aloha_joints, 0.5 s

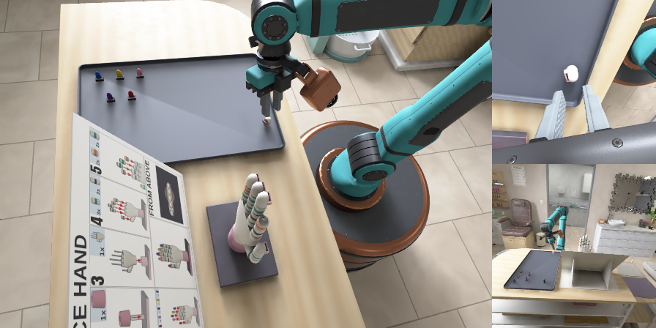R joints 14 -15 118 12 86 -128, 462 -51 72, -10 24 -97, -92 -39 0, 24. Camera 723 382 692, -23 -42 -88, -96 26 12
[0.242, -0.260, 2.055, 0.209, 1.509, -2.241, 0.22]

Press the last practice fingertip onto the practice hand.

[0.240, -0.256, 2.076, 0.210, 1.483, -2.244, 0.22]
